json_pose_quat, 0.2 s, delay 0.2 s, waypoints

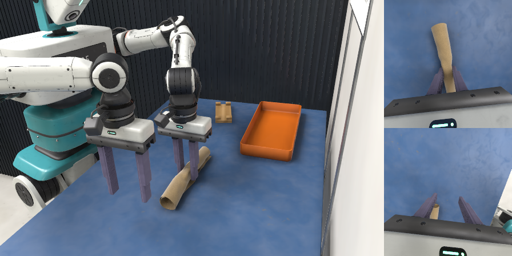R 515 -228 95, 0 -1 -100, -98 -20 0, 70. L 526 -28 21, 0 1 -100, -99 -15 0, 27. Base. Camera 939 -599 515, -50 73 -45, 84 54 -5
{"right": {"position": [0.515, -0.228, 0.095], "rotation": [0.004, 0.773, -0.634, 0.003], "gripper": 0.070}, "left": {"position": [0.526, -0.028, 0.021], "rotation": [0.004, -0.757, 0.654, 0.004], "gripper": 0.027}, "base": [0.000, 0.000, 0.000]}

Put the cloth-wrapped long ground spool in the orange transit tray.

{"right": {"position": [0.515, -0.228, 0.096], "rotation": [0.004, 0.774, -0.634, 0.002]}, "left": {"position": [0.531, -0.008, 0.098], "rotation": [0.003, -0.757, 0.653, 0.004], "gripper": 0.018}}
